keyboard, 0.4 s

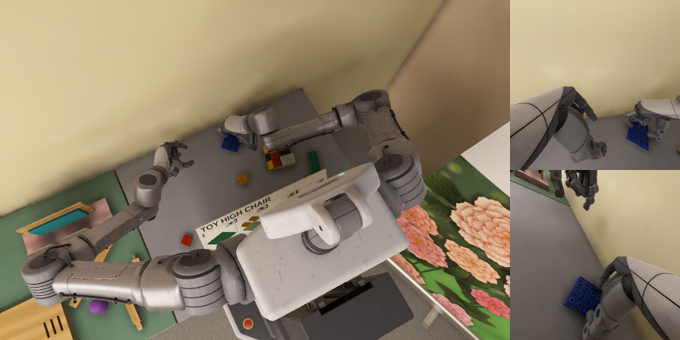R -35 1324 582, 0 100 0, -93 0 37, 28, tips 15 19 122, 17 80 123, 7 47 74, -11 44 66. L -187 1223 476, 61 73 31, 45 0 -89, 27, tips 14 -21 134, 16 -81 135, 7 -47 80, -11 -43 71. Base. Camera 1335, 3 94 33, 100 -4 0

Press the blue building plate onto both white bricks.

R> r6 x15 thumb -1 -1 0 middle 0 1 -3 ring 0 2 -4 L> x1
